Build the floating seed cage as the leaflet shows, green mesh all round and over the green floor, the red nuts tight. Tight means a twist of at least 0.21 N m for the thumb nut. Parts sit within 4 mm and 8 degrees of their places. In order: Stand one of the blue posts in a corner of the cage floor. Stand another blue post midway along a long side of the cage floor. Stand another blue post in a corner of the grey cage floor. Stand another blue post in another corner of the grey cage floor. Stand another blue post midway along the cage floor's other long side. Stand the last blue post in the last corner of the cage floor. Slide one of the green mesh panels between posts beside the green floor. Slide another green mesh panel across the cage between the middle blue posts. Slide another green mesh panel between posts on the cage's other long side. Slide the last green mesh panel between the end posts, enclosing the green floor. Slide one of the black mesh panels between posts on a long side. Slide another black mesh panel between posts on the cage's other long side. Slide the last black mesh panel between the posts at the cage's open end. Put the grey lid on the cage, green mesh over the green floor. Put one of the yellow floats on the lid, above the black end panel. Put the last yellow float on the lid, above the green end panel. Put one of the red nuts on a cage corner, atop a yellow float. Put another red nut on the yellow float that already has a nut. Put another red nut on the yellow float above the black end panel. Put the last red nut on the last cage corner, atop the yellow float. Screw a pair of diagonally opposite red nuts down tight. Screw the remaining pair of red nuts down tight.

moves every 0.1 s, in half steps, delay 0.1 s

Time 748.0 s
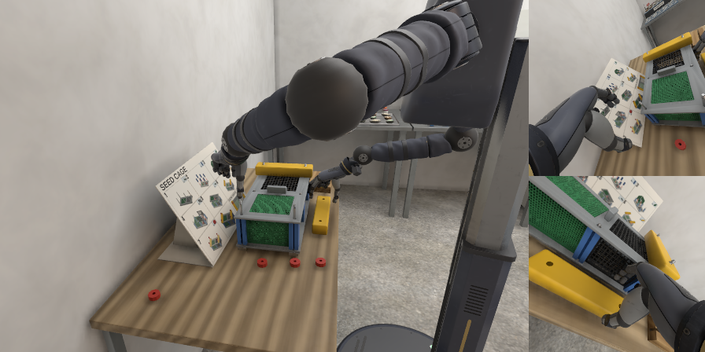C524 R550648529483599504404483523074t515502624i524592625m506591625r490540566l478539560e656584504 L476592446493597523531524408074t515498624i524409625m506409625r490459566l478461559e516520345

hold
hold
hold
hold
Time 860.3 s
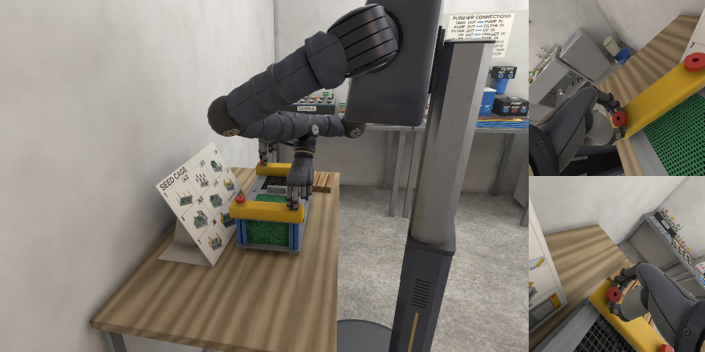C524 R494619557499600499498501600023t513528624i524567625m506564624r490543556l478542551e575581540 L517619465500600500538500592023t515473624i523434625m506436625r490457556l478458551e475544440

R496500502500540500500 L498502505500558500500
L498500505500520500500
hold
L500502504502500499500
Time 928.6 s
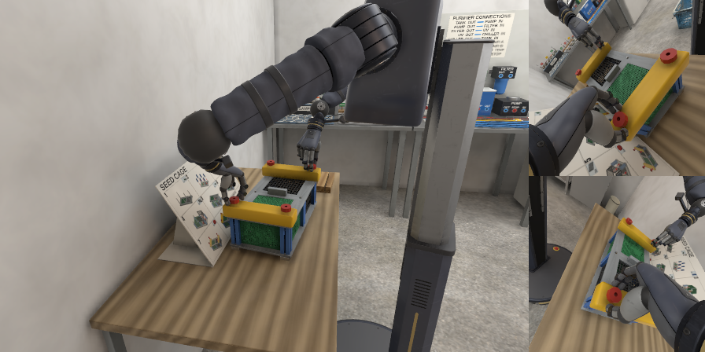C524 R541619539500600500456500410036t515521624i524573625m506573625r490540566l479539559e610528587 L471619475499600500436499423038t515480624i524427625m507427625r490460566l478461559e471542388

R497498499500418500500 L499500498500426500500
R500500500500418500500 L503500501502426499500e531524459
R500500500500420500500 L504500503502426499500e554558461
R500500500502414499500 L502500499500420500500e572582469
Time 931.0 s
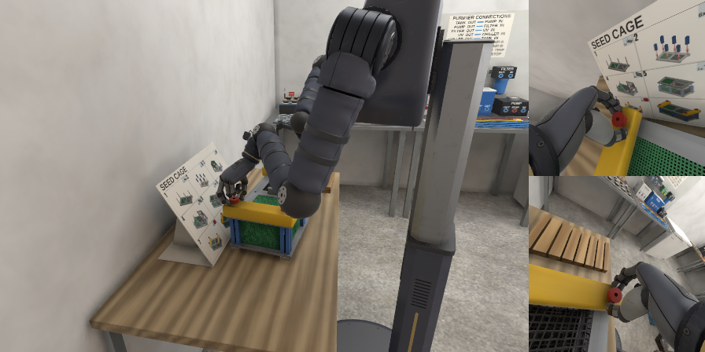C524 R540618539500600500563499577030t515524624i524570625m506569625r490540566l479539560e556532578 L471618475500600500591500540031t515476624i524431625m507430625r490460566l478461559e515585408

Rt500499500i500496500m500495500 Lt500496500i500505500m500504500
Ri500496500m500499500 Lt500501500i500501500m500504500
Rt500504499i499500500m500498499 Lt500499500i500502500m499500500
Rt500508498i499498499m500496498r500500498l500500498 Lt500494499i499504499m500502499r500499499
Rt500510498i499497499m500495498r500500497 Lt501489497i499506498m500503498r500500497l501500497
Ri500496499r500500497l501500497 Lt501487497i499507498m500505498
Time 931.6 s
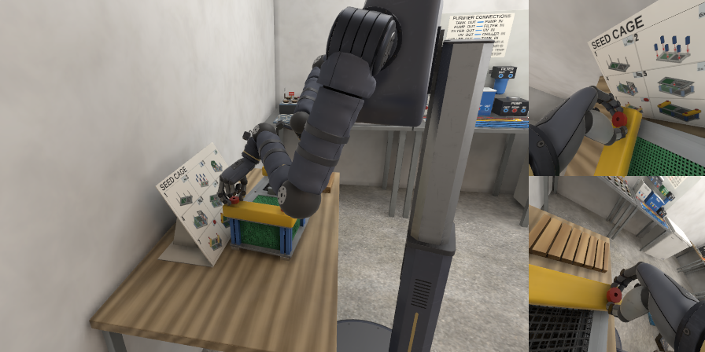C524 R540618539501600500563499577026t515525624i523567625m506566626r490540566l479539559e556532578 L471618475500600500591500540026t515475625i524434626m506433625r490460566l478461559e515585408

Ri500495499m500495498r500500497 Lt501488497r500500497
Rt501509498r500500497l501501498 L500500500i499507498r500500497l501499498
Rm500494498r500500497l500500498 Lr500500497l501499498
R500500500r500500497l500500498 Lr500500497l500499498
R500500500500526500500t501510498l500500498 L500500500500522500500
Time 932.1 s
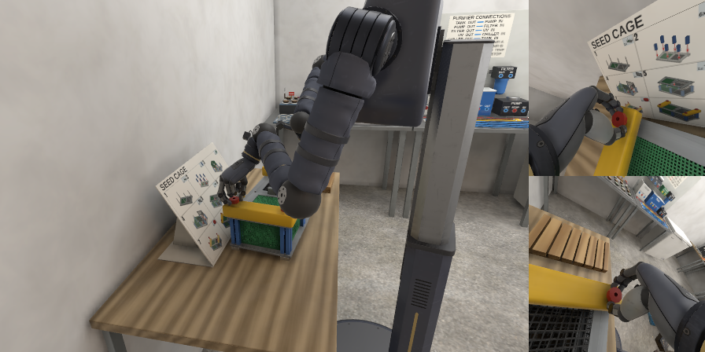C524 R540618539501600500563499577024t515526624i524566625m506566625r490540561l479540555e556532578 L471618475500600500591500540024t515473624i524434625m506434625r490460561l479460555e515585408

R500500500500570500500r500501497l500501498 L498500501500564500500r500499497l500500498e469482431
R500500500500598500500l500501498 L498500501500592500500
R500500500500608500500 L500500500500600500500l500499498
R500500500498610501500r500501498l500501499 L500500500502602499500e442444402
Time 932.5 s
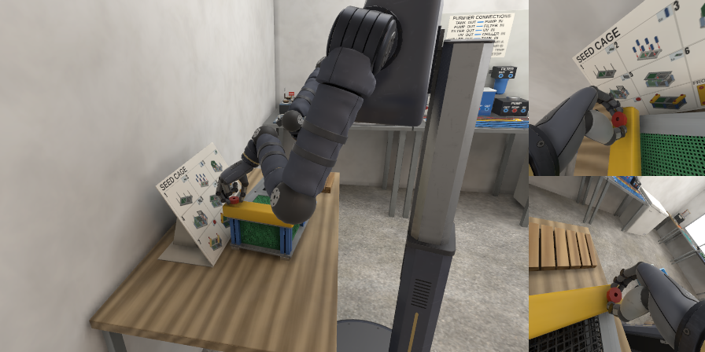C524 R540618539500600500590499543024t515526624i524566625m506565625r490541558l478541553e560534579 L471618475500600499600500501024t515473624i524434625m506434624r490459558l479460553e509581396

R500500500498608501500e557498522 L500500500502602499500r499499499l500499499
R500500500500608500500 L500500500502602499500
R500500500500608500500r499502499l500500499 L501500502502602499500
R502500499500606500500 L501500502502600499500r500498499
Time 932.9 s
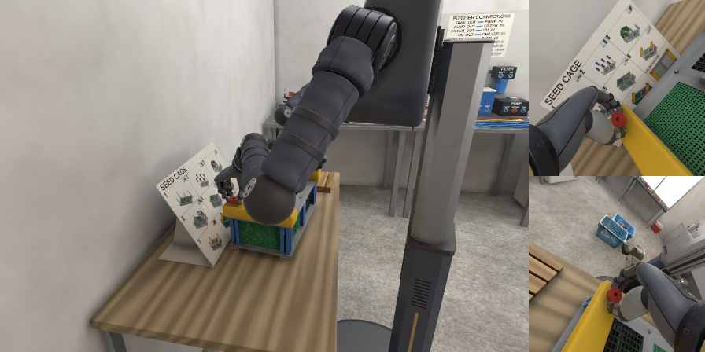C524 R540618539501600500592500462024t515526624i524566625m506565625r490542556l478542551e572535584 L471619475500600499572500431024t515473624i524434625m506434624r490459557l478458551e496568378

R502500499501600502500e579486518 L501500502500594500500
R500500500501592502500 L500500500500588500500e433426505
R500500500498586501500 L500500500501582497500
R500500500498582501500 L500500500501576497500
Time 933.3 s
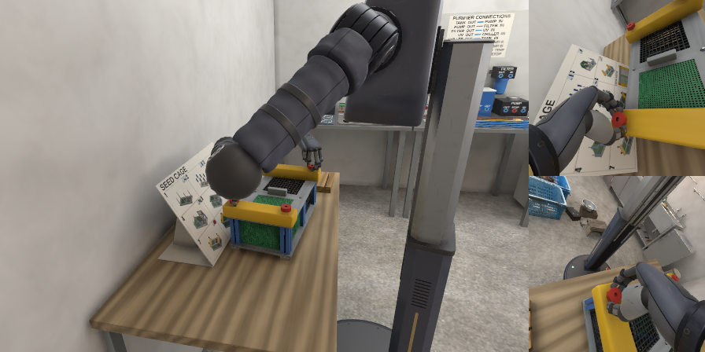C524 R540619539501600501540501408024t515526624i524566625m506565625r489543556l478541551e589532587 L471619475499600499509499400024t515474624i524435625m506435624r490457556l478458551e482552375

R502500499501584502500 L500500500500578500500
R502500499501590502500 L500500500500584500500
R500500500498588501500 L501500502501584497500
R500502500500574500500e540476499 L501498502501570497500
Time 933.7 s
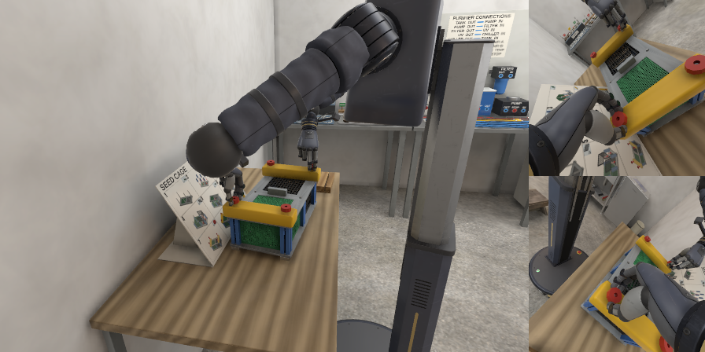C524 R541619539500600501475501403024t515526624i524565625m506565625r489543556l478541551e605528588 L471619475499600500452499412024t516473624i524434625m506435624r490457556l478458551e475546383

R500502500500560500500 L501498502500558500500
R500500500501554502500 L501500502498554501500
R502502499500554500500e534502491 L501500502497552499500
R502502499500554500500 L501500502499550498500
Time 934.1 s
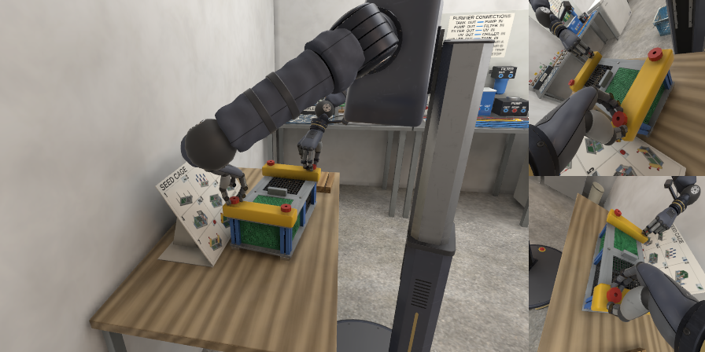C524 R541619539500600500432500426024t515526624i524565625m506565625r489543556l478541551e612524588 L471619475499600500417500444024t516473624i524434625m506435624r490457556l478458551e472547393

R500502500500552500500e537518485 L502500499500548500500
R500502500500550500500 L502500499498548501500t498489497m500503499
R500500500500552500500t503511498m500495498 L501500502498550501500
R500502500502562499500 L501500502497556499500
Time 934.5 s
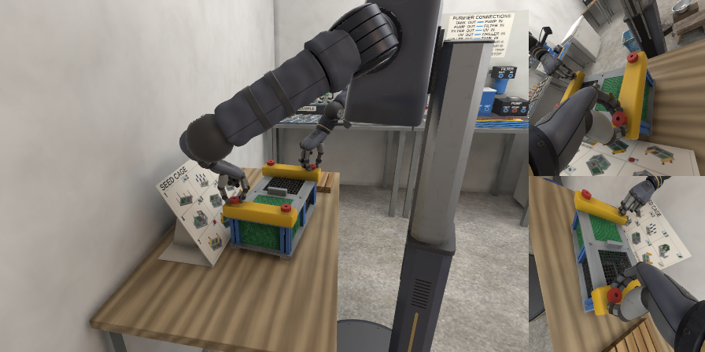C524 R541619539500600500409500458024t514526624i524565625m506565625r489543556l478541551e620527585 L471619475499600501403500477024t516473624i524434625m506434624r490457556l478458551e470547403

R500502500502572499500 L503500501498564501500
R500502500500580500500 L503500501500572500500e492480563
R500502500500592500500 L503500501500584500500
R498502501500604500500 L501500502498596501500
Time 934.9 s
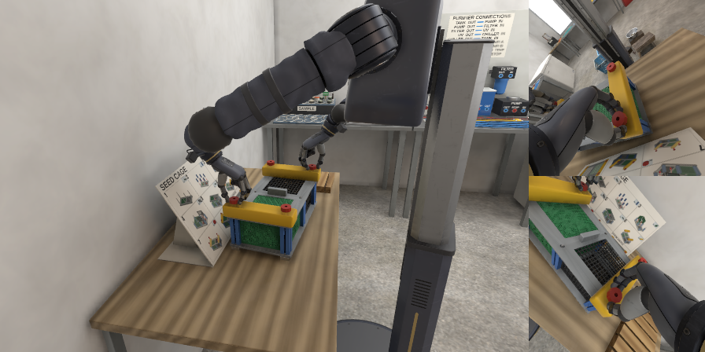C524 R541619539500600500400500507024t515526624i524565625m506566625r489543556l478541551e624535580 L471619475500600501403500524024t515473624i524434625m506434625r490457556l478458551e469545415

R498500501502610499500 L501500502498602501500e502482564
R500500500502612499500 L501500502498604501500
R500502500502612499500 L501500502498604501500
R500502500501604497500 L501500502498596501500e494462537
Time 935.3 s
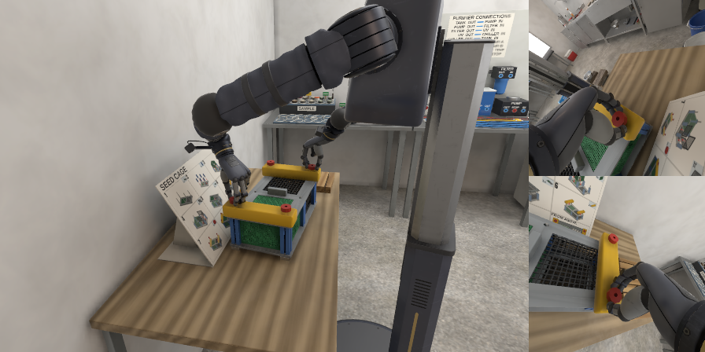C524 R541619539499600499436500577024t515526624i524565625m506565625r489543556l478541551e623558567 L470619475500600500445500583024t515473624i524434625m506434625r490457556l478458551e469541427

R499500498503566496500 L501500502498560501500
hold
R500502500501504497500
hold
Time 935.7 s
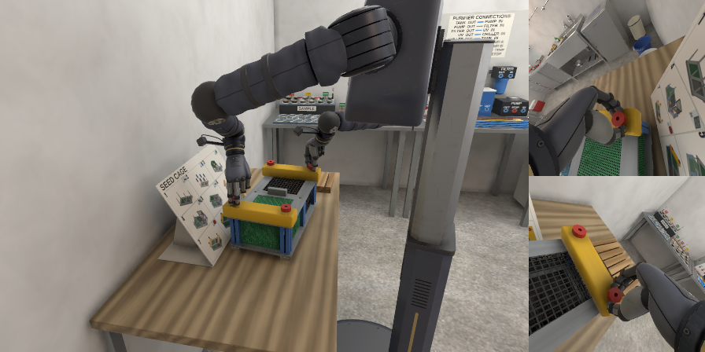C524 R541619539499600500480500598024t515526624i524566625m506566625r489543556l478541551e617573553 L470619475500600500487500599024t514473624i524434625m506434625r490457556l478458551e468536432

Rt503508498i499497499m500496499 Lt501492498i499506499m500503499
R500500500499496498500t501503500i500499500m500499500 L501500502500498500500t500497500i500502500m500501500
R500500500500494500500t500499500i500501500m500501500 L501500502500494500500t500501500i500499500m500499500
R500502500500492500500t500498500i500502500m500502500 L500500500502490499500t500502500i500498500m500498500
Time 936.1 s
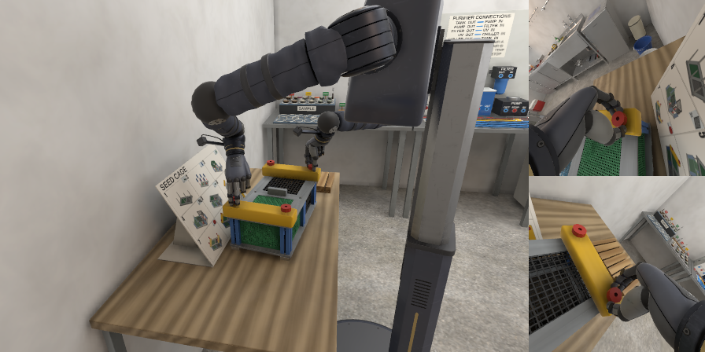C524 R541619539500600500479500598025t515526624i524566625m506566626r489543556l478541551e617572553 L471619475500600499486500599025t514473624i524433626m506433625r490457556l478458551e468536432

R500502500500484500500t500497500i500503500m500503500 L500500500502484499500t500503500i500497500m500497500
R500500500500454500500t500496500i500504500m500504500 L502500499500452500500t500504500i500496500m500496500
R500500500500424500500t499495500i500504500m500505500r500498504l501499504 L502500499500416500500i500496500e500514478
R501502502500410500500i500503500r500499504l500499503 L500500500500400500500r500502504l500501501
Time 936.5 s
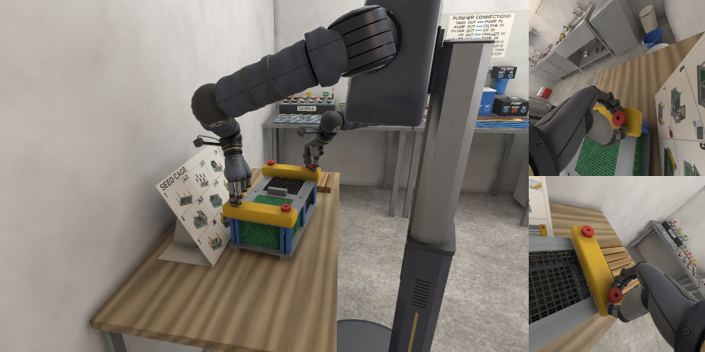C524 R540619539500600500462500592031t515523624i524569625m506569626r489543556l478541551e619568558 L471619475500600500468500595031t514476624i524430626m506430625r490457556l478458551e468537431

R502502499500406500500r500498507l501498505 L500500500500398500500
R502500499500406500500i500501500r500499504l500499503 L499502498500398500500t501501500m500499500l501502505e495516439
R502500499498406501500r500500503 L498500496502398499500r500502504l501501504
R500502500497406499500r500500502l501500502 L499500498502398499500
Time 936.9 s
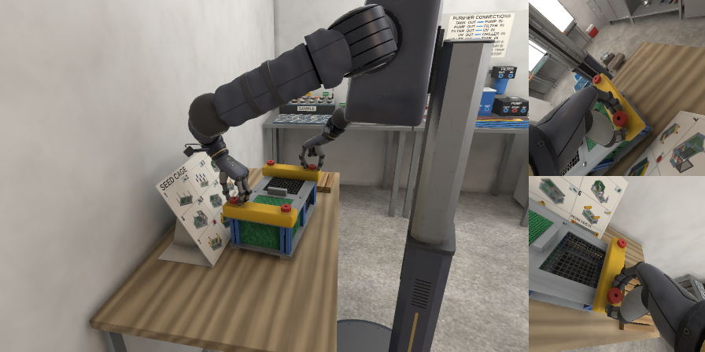C524 R540619539500600501412500547037t515520624i524572625m506573625r490541562l478539556e625548573 L471619475499600499411500545035t514478624i524428626m506428625r490459560l478460553e468541421

R502502499497410499500t500501500r500500502l501500502 L499500498500402500500r500501503l500500502e500506414
R503502501498422501500r500500502 L500500500500416500500r500500502l500501502
R501502502498436501500l500500502 L500500500502430499500l500500502
R501502502500442500500t500501500r500499501 L500500500503438501500t500501500r500500502l500500502
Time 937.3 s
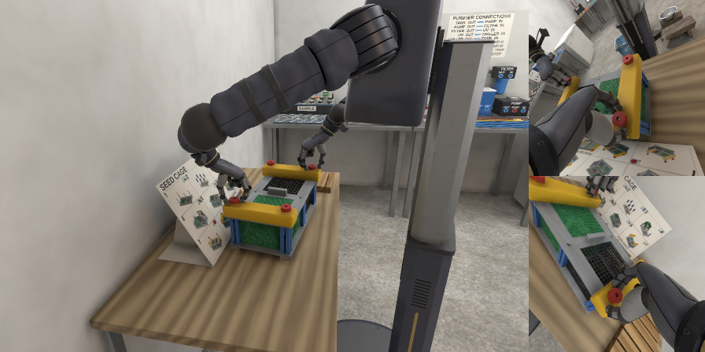C524 R541619539500600500401501483037t515520624i524573625m506572625r490541565l479539558e624532582 L471619475500600499403500475036t515479624i524427626m506427625r490460563l478461557e468543404

R499502503500446500500m500501500 L500500500501442502500
R499502503500448500500 L502500499500444500500r500499501e509494448
R499502503500450500500 L500500500502444499500r500499501l501500501
R498502501500448500500e466490513 L500500500502444499500
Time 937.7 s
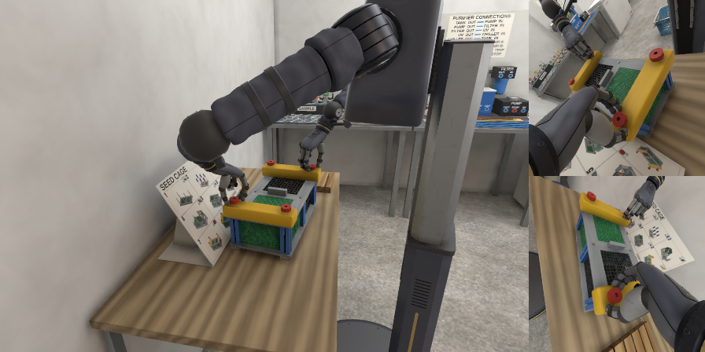C524 R541619539500600501416501445037t515521624i524573625m506573625r490540566l478539560e618527585 L471619475500600500424499435037t515479624i524427626m506427625r490460565l478461559e470543392

R500502500499442498500 L500500500500438500500
R499500498499436498500 L499500498498432501500
R501500497497432499500 L502502499500428500500e517502459
R501500497498432501500 L503500501502426499500e537532458
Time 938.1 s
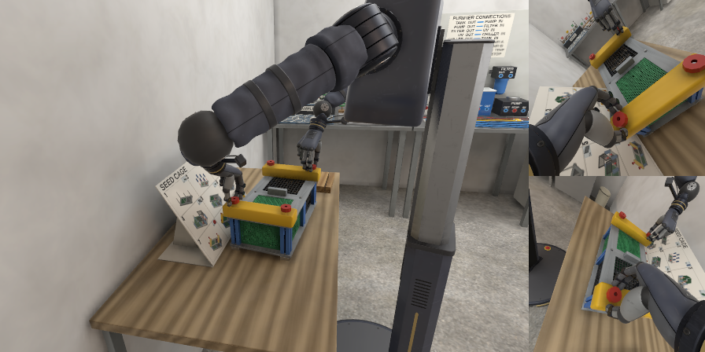C524 R541619540501600501447501415037t515521624i524573625m506573625r490540566l478539560e611527587 L470619475499600499462499407037t515479624i524427626m506427625r490460566l479461560e472541382

R499500498500432500500 L503500501502426499500e558564461
R500500500500426500500 L502500499500420500500e573584471
R500500500500420500500 L499502498498412501500
R500500500500416500500 L496502500498404501500
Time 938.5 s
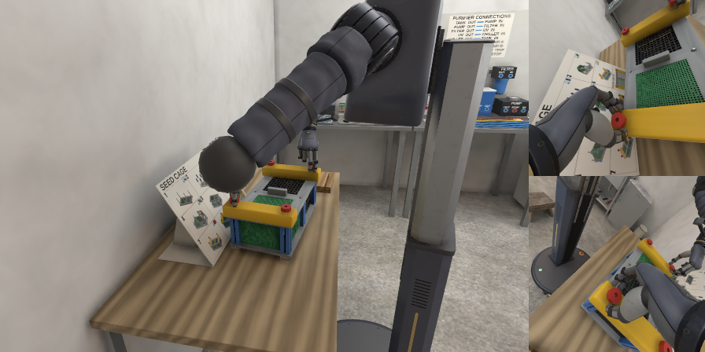C524 R541619539500600500497500400037t515521624i524573625m506573625r490540566l478539560e601531588 L471619475500600500518500402037t515479624i524427626m506427625r490460566l479461560e483553374

R498502501502412499500 L496500502501400502500
R498502501502408499500 L497500499501398502500
R500500500500408500500e424510488 L499502498498396501500
R500500500500408500500 L500502500497394499500
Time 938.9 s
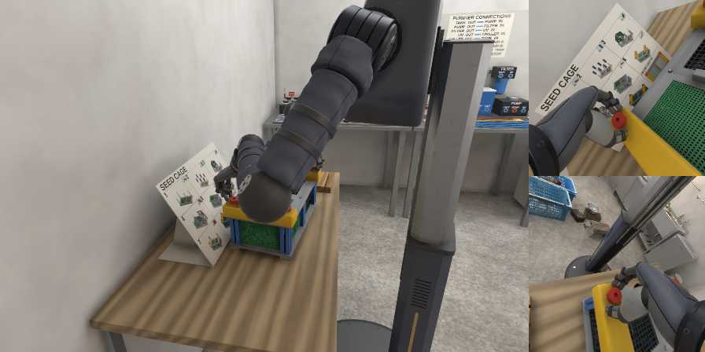C524 R541619539500600500559500420037t515521624i524573625m506573625r490540566l478539560e586536586 L471618475500600501579501439037t515479624i524427626m506427625r490460566l479461560e498570379

R500502500502408499500 L500502500497396499500
R500502500502422499500 L503502501497412499500
R498500501500458500500 L504502500497452499500
R500500500500488500500
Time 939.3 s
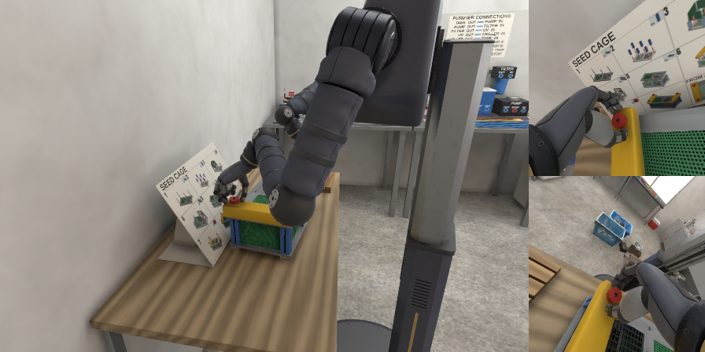C524 R540619539500600500596500473037t515521624i524573625m506573625r490540566l478539560e573538583 L470619475500600501600500508037t515479624i524427626m506427625r490460566l479461560e511582398

hold
hold
hold
hold
